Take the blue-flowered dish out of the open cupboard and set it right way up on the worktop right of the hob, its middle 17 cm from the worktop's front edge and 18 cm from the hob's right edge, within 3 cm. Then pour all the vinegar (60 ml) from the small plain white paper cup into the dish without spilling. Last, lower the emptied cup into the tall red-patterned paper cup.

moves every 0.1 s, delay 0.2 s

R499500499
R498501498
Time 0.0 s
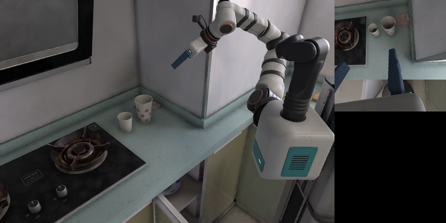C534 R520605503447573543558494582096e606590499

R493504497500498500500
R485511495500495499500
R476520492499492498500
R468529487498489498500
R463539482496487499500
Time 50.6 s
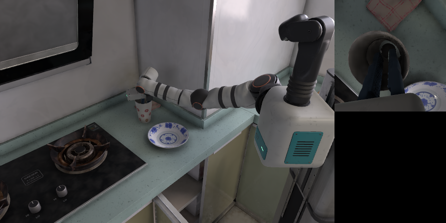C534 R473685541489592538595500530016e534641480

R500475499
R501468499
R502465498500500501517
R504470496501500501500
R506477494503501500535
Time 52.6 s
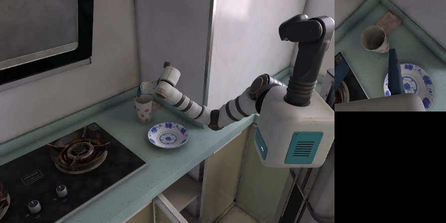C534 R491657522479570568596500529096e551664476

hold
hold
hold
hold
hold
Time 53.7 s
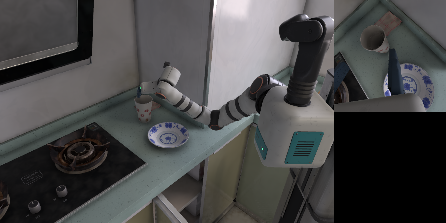C534 R491656522479570568596500529096e551664476

done
